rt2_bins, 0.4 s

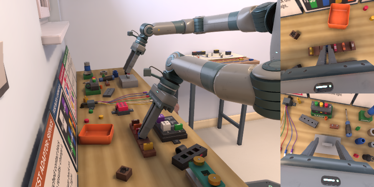R 687 -588 94, 50 6 -86, 10 -99 -1, 72. L 696 72 35, 49 6 -87, 11 -99 0, 8. Camera 794 761 435, -13 -93 -34, -99 15 -3

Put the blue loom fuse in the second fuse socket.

0 128 128 128 128 128 128 112 109 122 173 128 128 128 255
